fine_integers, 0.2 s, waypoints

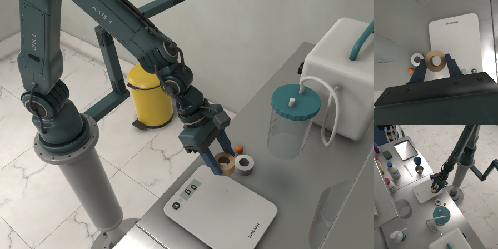R 424 143 105, 48 4 -87, 8 -100 -1, 47. Camera 663 -229 706, -46 50 -73, 78 62 -6
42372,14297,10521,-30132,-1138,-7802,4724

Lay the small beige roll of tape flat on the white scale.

45625,8208,6587,-30319,86,-7963,3751
